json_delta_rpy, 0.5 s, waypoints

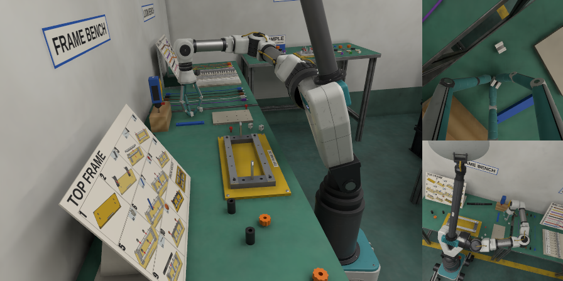R 585 -402 12, 0 0 -100, -52 86 0, 11, tips 0 -10 200, 11 7 199, -11 7 199. Base. Camera 344 847 510, 11 -88 -46, -99 -9 -7

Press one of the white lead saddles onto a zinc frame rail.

{"arm": {"position": {"x": 0.0, "y": 0.0, "z": 0.1}, "rotation": {"roll": 0.0, "pitch": 0.0, "yaw": -0.3}, "grip": 0.00, "thumb": {"thumb_x": 0.0, "thumb_y": 8.7, "thumb_z": -2.3}, "index": {"index_x": -8.5, "index_y": -5.5, "index_z": -2.3}, "middle": {"middle_x": 9.4, "middle_y": -5.3, "middle_z": -2.2}}, "base": {"forward": 0.4, "left": -0.4, "turn_left": 0.0}}
